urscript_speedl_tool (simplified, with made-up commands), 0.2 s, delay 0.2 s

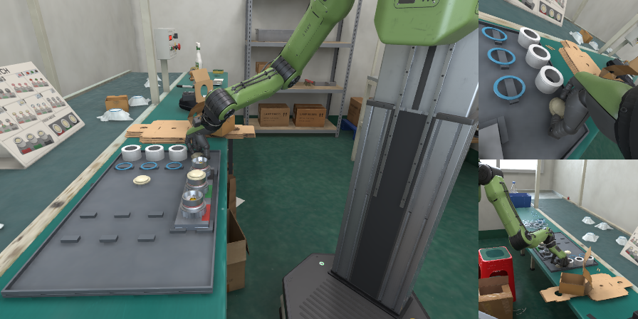R -130 384 827, 0 100 0, -67 0 74, 24, tips 17 20 107, 16 74 108, 6 44 74, -10 40 66. Base. Camera 1150, 1 43 90, 100 -1 0

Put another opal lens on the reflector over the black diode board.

speedl(in_tool([0.015, -0.029, -0.111, -0.09, 0.01, -0.20]), a=5)
rq_move(231)
set_thumb([0.000, 0.010, -0.003])
set_index([0.000, -0.012, -0.003])
set_middle([0.000, 0.000, -0.008])
set_ring([0.000, 0.000, -0.008])
set_base([0.000, 0.000, 0.00])
